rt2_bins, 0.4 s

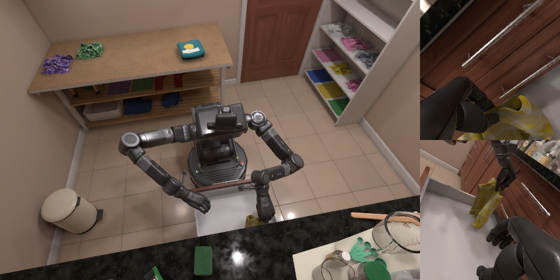R 540 -192 710, 10 18 -98, 50 84 21, 46, tips 15 16 124, 21 77 125, 4 78 125, -13 78 122, -28 80 110. L 677 88 725, 20 -1 -98, -98 3 -20, 0, tips 16 -38 125, 19 -53 126, 4 -53 125, -12 -46 121, -28 -49 109. Base. Camera 973 -188 1863, -59 8 -80, 19 98 -4

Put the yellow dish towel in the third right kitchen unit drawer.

0 128 128 128 128 128 128 132 128 128 128 128 128 128 128 128 128 128 128 128 128 128 128 102 129 97 128 129 128 255 128 128 128 128 128 128 128 128 128 128 128 128 128 128 128 128 128 128
